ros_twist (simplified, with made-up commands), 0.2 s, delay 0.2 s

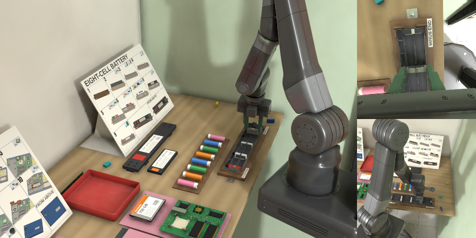R 359 -167 56, 4 -13 -99, -96 -28 0, 39. Base. Camera -291 1043 842, 56 -67 -49, -77 -64 -1

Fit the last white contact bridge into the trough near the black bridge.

twist: {linear: {x: -0.001, y: 0.004, z: -0.009}, angular: {x: 0.00, y: 0.00, z: 0.00}}
gripper: {position: 0.030}
cmd_vel: {linear: {x: 0.000, y: 0.000}, angular: {z: 0.00}}
